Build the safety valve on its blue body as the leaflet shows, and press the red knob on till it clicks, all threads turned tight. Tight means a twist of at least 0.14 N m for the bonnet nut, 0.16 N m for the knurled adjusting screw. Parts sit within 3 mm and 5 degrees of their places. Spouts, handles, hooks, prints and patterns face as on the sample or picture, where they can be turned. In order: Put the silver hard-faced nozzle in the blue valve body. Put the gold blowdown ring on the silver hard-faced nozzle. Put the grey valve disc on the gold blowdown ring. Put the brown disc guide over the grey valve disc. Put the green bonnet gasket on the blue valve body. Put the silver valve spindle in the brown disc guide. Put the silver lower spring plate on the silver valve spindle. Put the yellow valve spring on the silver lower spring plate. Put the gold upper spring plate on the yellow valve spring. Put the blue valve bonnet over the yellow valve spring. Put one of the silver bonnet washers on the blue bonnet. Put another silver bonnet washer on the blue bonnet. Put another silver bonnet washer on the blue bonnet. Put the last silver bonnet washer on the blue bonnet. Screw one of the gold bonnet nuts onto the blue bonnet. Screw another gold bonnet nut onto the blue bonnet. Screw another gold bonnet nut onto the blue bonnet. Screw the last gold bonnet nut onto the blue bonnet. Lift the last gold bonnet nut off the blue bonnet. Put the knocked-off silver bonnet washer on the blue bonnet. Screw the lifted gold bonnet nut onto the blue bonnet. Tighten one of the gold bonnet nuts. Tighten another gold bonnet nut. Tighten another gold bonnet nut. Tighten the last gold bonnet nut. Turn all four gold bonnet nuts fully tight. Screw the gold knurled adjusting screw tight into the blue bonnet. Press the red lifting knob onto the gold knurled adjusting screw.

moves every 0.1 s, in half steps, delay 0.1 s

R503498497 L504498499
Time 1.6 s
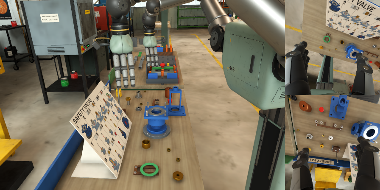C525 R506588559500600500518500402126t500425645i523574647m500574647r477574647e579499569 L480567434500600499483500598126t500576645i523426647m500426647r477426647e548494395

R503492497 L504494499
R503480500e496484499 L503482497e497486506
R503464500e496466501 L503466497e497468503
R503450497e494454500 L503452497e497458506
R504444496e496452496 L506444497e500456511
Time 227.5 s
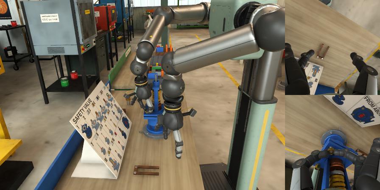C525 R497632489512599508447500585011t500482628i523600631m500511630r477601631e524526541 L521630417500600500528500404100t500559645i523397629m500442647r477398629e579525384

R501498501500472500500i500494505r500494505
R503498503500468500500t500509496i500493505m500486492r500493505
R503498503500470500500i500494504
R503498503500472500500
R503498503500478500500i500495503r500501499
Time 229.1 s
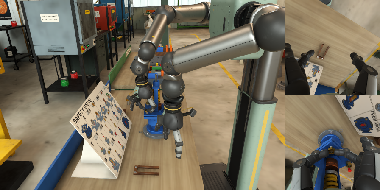C525 R497631488510599511427500568012t500482629i523578645m500512631r477584643e526525538 L521630417500600500528500404100t500559645i523397629m500442647r477398629e579525384

R503494503500508500500
R503494503500508500500
R503492503
R503494503500502500500
R503496503
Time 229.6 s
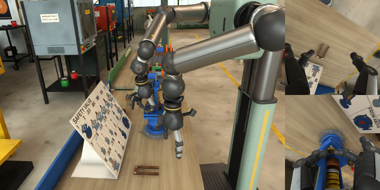C525 R497630488510599510431500573010t500482629i523578645m500510630r477584643e525525539 L521630417500600500528500404100t500559645i523397629m500442647r477398629e579525384

R503496503
R503494503e500508497
R504492504
R503492506
R501490504
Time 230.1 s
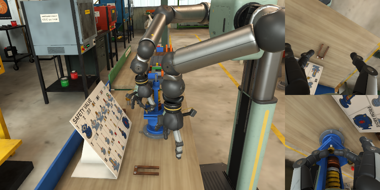C525 R497629488510599510432500573010t500482629i523578645m500510630r477584643e525525540 L521630417500600500528500404100t500559645i523397629m500442647r477398629e579525384

R503488503
R501488501
R501490501
R503494503
hold
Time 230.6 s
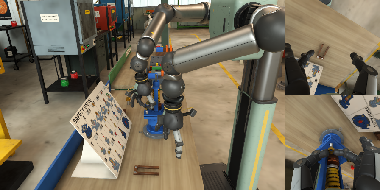C525 R497627488510599510432500573010t500482629i523578645m500510630r477584643e525524540 L521630417500600500528500404100t500559645i523397629m500442647r477398629e579525384

hold
R501496504 L501496504t500498500
R497484508m500485491 L497484514499506501500t500493500m500503500
R490472515500504500500t500510494m500487492 L491474528500516503500t500490500m500507500
R478466535499508501500t500509494m500488493 L484480552500536506500t500489500m500510500
R468462556499512501500 L475492572500556508500m500511500
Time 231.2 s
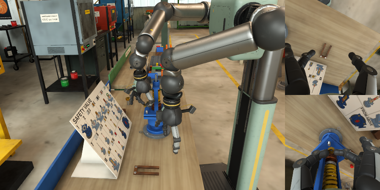C525 R495623490510599510433500574010t500482629i523578645m500511631r477584643e524521541 L520627421498600500520501402089t500553645i523397629m500446647r477398629e578524385

R466466577499518501500t500508495m500489494 L472506580501570510500m500511496e452494522
R472472591499524501500 L472514574503576511500t500496499m500505500e457496522
R486482597499526501500 L479518565505578511500t500495496m500504496e467502518
R500488598499528501500 L482516556507578510500t500502501i500501501m500506499r500501501
R514494598499528501500 L481516555508578509500t500504501i500500499m500501498r500499500
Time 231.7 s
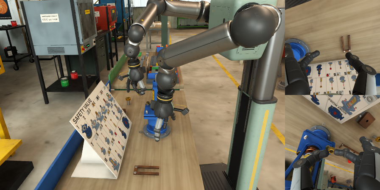C525 R488616512510599506449500586010t500482629i523578645m500511631r477584643e517515563 L512630440491599507454502411068t500544643i523397629m500459644r477398629e568523390

R527510594499524501500 L482520553508578509500t500501501i500500499m500499499
R533518580499518501500 L479520551510578507500t500496498i500499499m500498500
R534526561500514500500 L479520551511578506500t500492500i500501501m500506500r500502502e457506530
R526528536 L481522549513580504500t500498499i500499500m500500499r500501500e451504536
R515524516501502501500 L479522548511580503500t500498500i500500501m500502499e443502544
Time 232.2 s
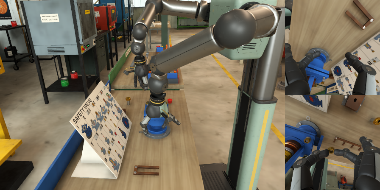C525 R496621533510599503466500594010t500482629i523578645m500511631r477584643e515515589 L507636454496598521406504465064t500543644i523398629m500462643r477397629e559525396

R508514506 L479522548511580500500t500495500i500503503m500507499r500502501e438516554
R503504503500500500500 L478522552513578499500t500490499i500506505m500514498r500503503e435526560
L479526556511578497500t500500497i500500499m500496500r500498498
L478528558510580496500i500498498
L475530560509578494500r500495495e423530616
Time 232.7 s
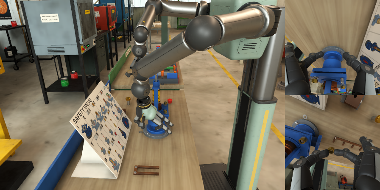C525 R497623533509599504466500594010t500482629i523578645m500511631r477584643e515517591 L502643468517595528408505539054t500538642i523401632m500466642r477402633e543529411

L475536563507576493500e431546633
L476542565506570494500e441554646
L476544562504560496500t500501500e458562652
L482540548503540497500e478560624
L492532527501520499500e494550581
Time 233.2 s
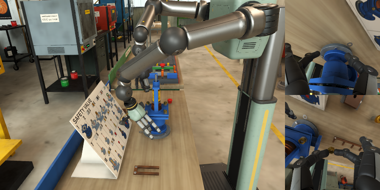C525 R497623534509599504466500594010t500482629i523578645m500511631r477584643e514516591 L495654484538591516449506586065t500542641i523398629m500459642r477398629e527541446

L498514507e498530538
L501504499499502501500e500512520
hold
L503498500
hold
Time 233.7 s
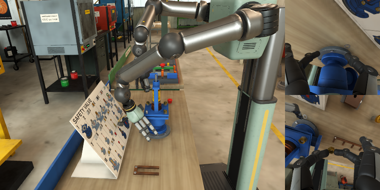C525 R497623534509599504466500594010t500482629i523578645m500511631r477584643e515517591 L494657486539591514454506589065t500542641i523398629m500459642r477398629e526547456

hold
R501498499
hold
R501498499 L504498499
L504498499
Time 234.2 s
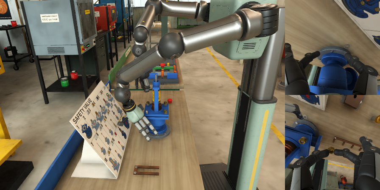C525 R497623534509599504466500594010t500482629i523578645m500511631r477584643e515517591 L494657486538591514454506589066t500542641i523398629m500459642r477398629e526547456

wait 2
L504500499
L504504499
L506508500
L506508503
L504508501
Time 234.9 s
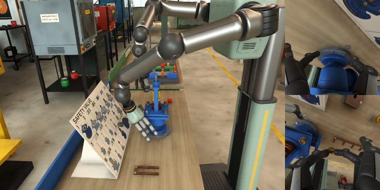C525 R497623533509599504466500594010t500482629i523578645m500511631r477584643e515517591 L494659486539591514454506589066t500542641i523398629m500459642r477398629e526548456

Rm500490495 L506510500
L506510500
L506508500
L504508501
L504508501
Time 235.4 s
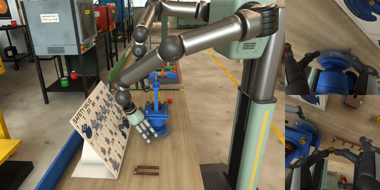C525 R497623534509599504466500594010t500483629i523578645m500511631r477584643e515517591 L495662486538591514454506589066t500542641i523398629m500459642r477398629e527550458

L503508500
L503508500
L504510499
L503498500
L504496499
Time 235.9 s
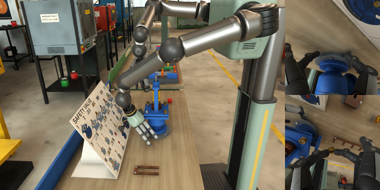C525 R497623534509599504466500594010t500483629i523578645m500511632r477584643e515517591 L494664487538591514454506589065t500541640i523398629m500459642r477398629e527552460

Rt500507496m500489493
hold
hold
hold
L506498497
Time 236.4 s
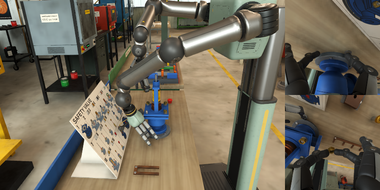C525 R497623534509599504466500594010t500483629i523578645m500511631r477584643e515517591 L494664487538591514454506589066t500542641i523398629m500459642r477398629e527552460

L504500490
L502500484
L503500480
L503500477
L503500475
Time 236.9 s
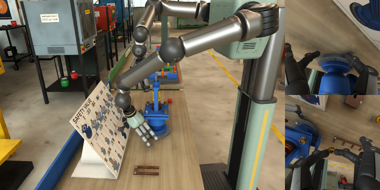C525 R497623534509599504466500594010t500483629i523578645m500511631r477584643e515517591 L494664484538591514454506589066t500543641i523398629m500459642r477398629e527552458

L503500472
L502500470e504514501
L502500470e504518504
L503500472e503512503
L505500470e503508503
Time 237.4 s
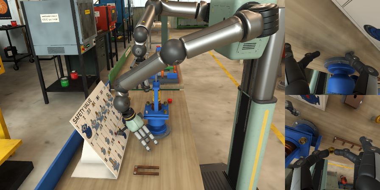C525 R497623534509599504466500594010t500483629i523578645m500511631r477584643e515517591 L493664476538591514454505589067t500543641i523398629m500459642r477398629e528552455

L505500470t500499501e503508503
L503500472e503508503
L505500473
L503500475t500497500
L505500479
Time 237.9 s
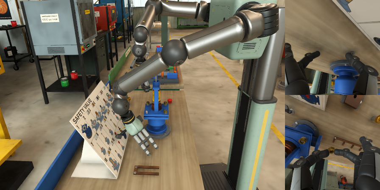C525 R497623534509599504466500594010t500483629i523578645m500511631r477584643e515517591 L493664469538591514454505589067t500544641i523398629m500459642r477398629e528553452

L505500482
L506500486t500497500
Lt500497500
hold
hold
Rm500488492 L506500500
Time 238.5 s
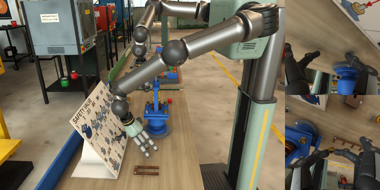C525 R497623534509599504466500594010t500483629i523578645m500511631r477584643e515517591 L493664466538591514454505589066t500543641i523398629m500459642r477398629e529553451

hold
L506500503499498501500t500496496m500503496
L503496509497496506500t500493491m500507491
L500492514496496510500t500491488m500509489
L497488520496494513500t500491491m500510492
L494488523494492517500m500510496
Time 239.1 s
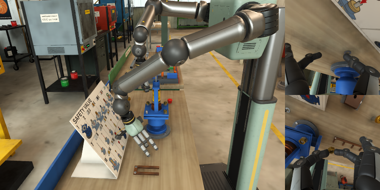C525 R496623533510599504466500594010t500483629i523578645m500511631r477584643e515517591 L492664468534593513452505588052t500536634i523398629m500466634r477398629e529551447

L492490527493490521500t500496498m500510499
L494492528493490521500t500497500m500505500
L495496524493492518500t500497501m500504500
L497498520494494514500t500496501
L495500518497496511500t500495501
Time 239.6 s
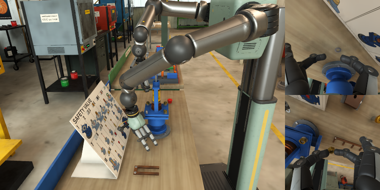C525 R497623533509599504466500594010t500483629i523578645m500511631r477584643e515517591 L490662474517598509445502583033t500528628i523398629m500477631r477398629e531547437

L497500514498496507500t500495500m500502499r500500501
Lt500499500m500501500
Lt500501500
Lt500498499i500502502m500505498r500502502
Lt500499500i500499500m500499500r500500499
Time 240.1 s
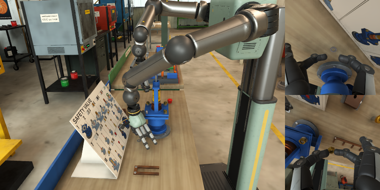C525 R497623533509599504466500594010t500483629i523578645m500511631r477584643e515517591 L489662477511599508442500582027t500524629i523398629m500480630r477398629e531547436

L500504500m500499500r500500499
L499516499r500499499
L500526500
Rt500506497 L501526501
L501518501
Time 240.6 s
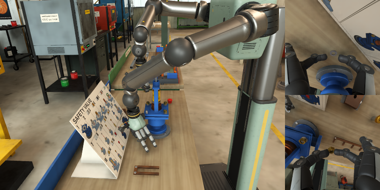C525 R497623533509599504466500594010t500483629i523578645m500511631r477584643e515517591 L488667477512599508442500582026t500523629i523398630m500480630r477397629e531549438

L503508500
L503502500i500501501
hold
hold
Lt500497501i500500499m500502501
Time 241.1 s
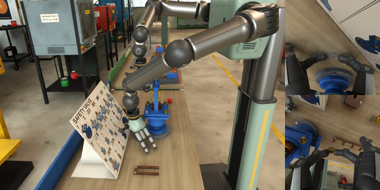C525 R497623534509599504466500594010t500482630i523578645m500510630r477584643e515517591 L488668477512599508442500582026t500523628i523397629m500480630r477398629e531551440

Lt500495501m500504501
hold
L503500500t500496500m500505500
L503500500t500497500i500499499m500505500
Lt500497500m500505500
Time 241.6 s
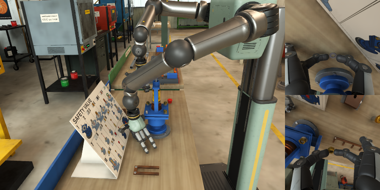C525 R497623533509599504466500594010t500482630i523578645m500510630r477584643e515517591 L488668477512599508442501582016t500518629i523399630m500484631r477398629e531551440

Lt500497500m500505500
Lt500501499m500502499
L503500500t500498498i500501501m500505497r500504504
L503500500i500505504r500506505
Lt500496498i500507506m500505497r500506505
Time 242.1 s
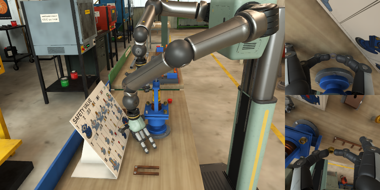C525 R497623533509599504466500594010t500482630i523578645m500510630r477584643e515517591 L488668477512599508442500582013t500517629i523399630m500487631r477399631e531551440

Li500508507m500505498r500506505
Rt500508495m500490494 Li500508506r500506505
Li500508506r500507505
Lr500503502
Li500506505m500506497r500502501
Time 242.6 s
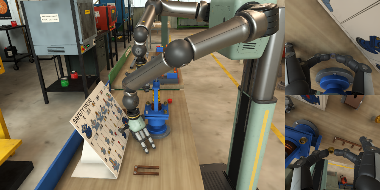C525 R497623533509599504466500594010t500482630i523578645m500510630r477584643e515517591 L488668476512599507442501582012t500517629i523401632m500487631r477408638e531550440

Li500506505r500503502
L501500501r500505503
L501496501i500508506
L503492503
L503484503r500505503
L503470500i500506504r500504502
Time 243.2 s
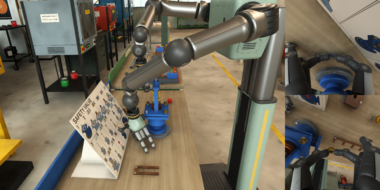C525 R497623533509599504466500594010t500482630i523578645m500510630r477584643e515517591 L488667477512599507442501582012t500517629i523404635m500487631r477411640e531550440

L503450500i500506504r500504502
L504424504501498501500t500497499i500505503
L508394506500494500500i500505503m500505498r500502501
L513374510500492500500t500498499i500503501r500499500
L521366519500492500500t500497498i500502501r500499499
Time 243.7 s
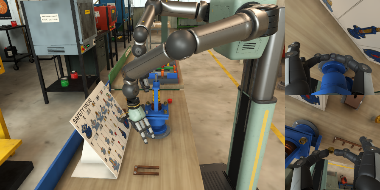C525 R497623533510599504466500594010t500482630i523578645m500510630r477584643e515517591 L489651477511599508441500581012t500517629i523412640m500487631r477416642e531540432

L531386529500494500500i500502501m500505497
L540416542501494499500t500496498i500502501m500506497r500501500
L543456545500496497500i500503501r500501501
L536492537i500502501r500502501
L524510524r500501501
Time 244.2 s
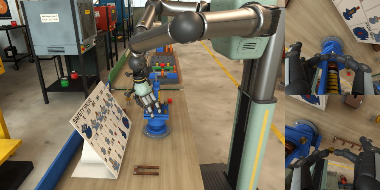C525 R497623533509599504466500594010t500482630i523578645m500510630r477584643e515517591 L497625485510599509436499577012t500517629i523416642m500487631r477416642e534527425

L513510513t500497499i500498499m500504498r500498499
Li500496498r500495498
Li500495497r500495497
Li500495497r500496497
L501500499
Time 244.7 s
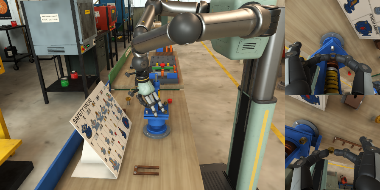C525 R497623533509599504466500594010t500482630i523578645m500510630r477584643e515517591 L500627488510599509436500577012t500517629i523413640m500487631r477412640e533528427

L500504497
Rm500490495 L499506496
L499508496
L500508497
L501508499
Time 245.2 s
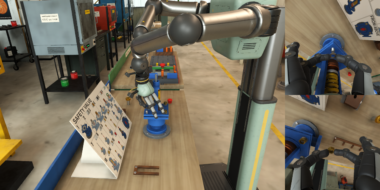C525 R497623533509599504466500594010t500482629i523578645m500511631r477584643e515517591 L499628488511599509436500577012t500517629i523411639m500487631r477411639e533529426

L501508499
L501508499i500498499r500499500
L503508500
Rt500509495m500488494 L503510500
L503510500
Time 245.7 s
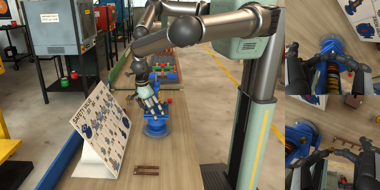C525 R497623533509599504466500594010t500483629i523578645m500511631r477584643e515517591 L499631487510599509436500577012t500517629i523409638m500487631r477409638e533530427

L503510500
L501510501
L501508501
L503506500
hold
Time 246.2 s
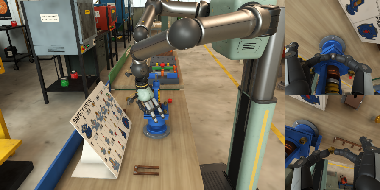C525 R497623533509599504466500594010t500483629i523578645m500511632r477584643e515517591 L499634487511599509436500577012t500517629i523409638m500487631r477409639e533532427

L503500500
hold
L503500500500498500500
Li500501501m500505498
Li500502501r500501500
Rm500487492 Lt500498499i500501501m500503499
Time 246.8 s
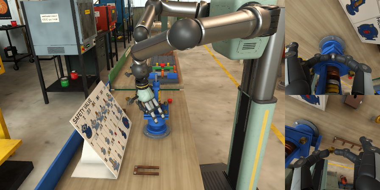C525 R497623533509599504466500594010t500483629i523578645m500511632r477584643e515517591 L499635487510599509435500576012t500517629i523409638m500487631r477410639e533532427

Lt500499500i500499500m500501500r500499500
Lt500501500m500499500
hold
Lt500502500i500498498m500498500
Lt500502500
Lt500506500m500494500r500501500
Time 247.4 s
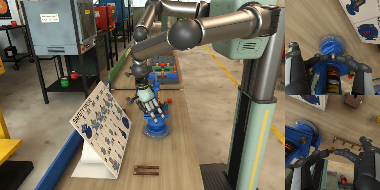C525 R497623533509599504466500594010t500483629i523578645m500511632r477584643e515517591 L499635487510599509435500576014t500518629i523409638m500487631r477409638e533532427

Lt500510500i500494495m500488500r500496497
Lt500515500i500493495m500484500r500491493
Lt500518500m500481499
Lt500516503m500487501r500493494
L501498501t500511508i500492493m500491506r500495496
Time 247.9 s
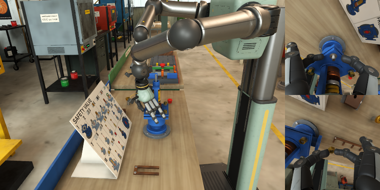C525 R497623533509599504466500594010t500483629i523578645m500511632r477584643e515517591 L499635487510599509435500576047t500533629i523405636m500469630r477402633e533532427

Lt500508513m500493512
Lt500506513i500496497m500492514
Rt500508496m500486491 Lt500508509i500496496m500491510
Lt500509505m500491505r500499499
Lt500510502m500490502
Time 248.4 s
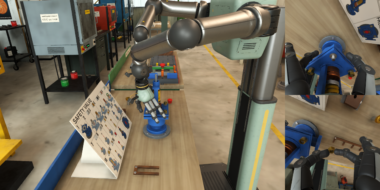C525 R497623533509599504466500594010t500483629i523578645m500511632r477584643e515517591 L499635487510599509435500576076t500548644i523400631m500454646r477399630e533532427

Lt500512500m500490500r500498498
Lt500508499i500499499m500492500
Lt500504500
Lt500501500
hold
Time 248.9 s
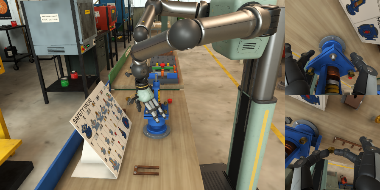C525 R497623533509599504466500594010t500483630i523578645m500511632r477584643e515517591 L499635487510599509435500576100t500560645i523398629m500443647r477399631e533532427

hold
hold
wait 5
L501496501
L501492501
L503488500
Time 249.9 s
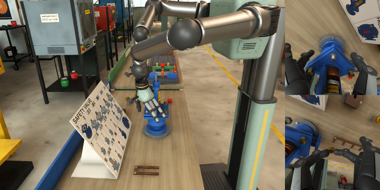C525 R497623533509599504466500594010t500483630i523578645m500511632r477584643e515517591 L499635487510599509435500576100t500560645i523398629m500442647r477399631e533532427

R499492499 L503480494
R493476490500498500500 L503470483e503476489
R482464470500494500500 L508464459499496501500
R470464440501490499500 L515462424497492503500
R470472415501486499500 L522466393496488504500
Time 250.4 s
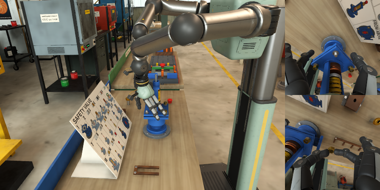C525 R494619531510599504464500593010t500483630i523578645m500511632r477584643e515514588 L499629483510599509435500576100t500560645i523398629m500442647r477399631e535528423

R482482395501482499500 L525476376496484504500
R499494390503480497500 L528484370494480506500
R516506393501480499500 L528488370493478507500
R530516401500480500500 L529494372493478504500
R541528419500484497500 L529500375493480504500e572496447
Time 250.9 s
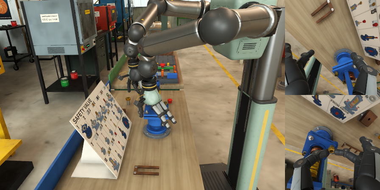C525 R490616503511599507449499586010t500483630i523578645m500511632r477584643e518515557 L505623450503600506423499564100t500560645i523398629m500442647r477399631e553524400

R542536440500488497500 L527510382493484504500
R530534468 L524520393493486504500
R517526489499498501500 L520528414494490503500
L512530449497494500500
R503502506 L506524480
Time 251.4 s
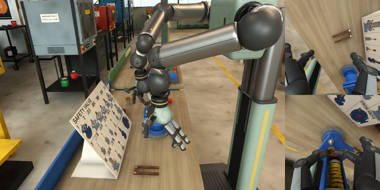C525 R498624489512599509441500581010t500483630i523578645m500511632r477584643e524522542 L511627419499600501415499553100t500560645i523398629m500442647r477399631e571525388

L501510496
L501500501499500501500
hold
hold
hold
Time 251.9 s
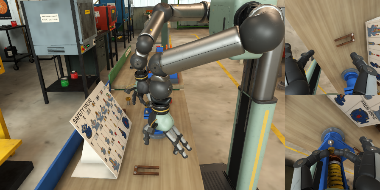C525 R498625489512599508442500581010t500483630i523578645m500511632r477584643e523523543 L511631416500600500414500551100t500560645i523398629m500442647r477399631e572527388

R503498503
L499498504
hold
L501496504
hold
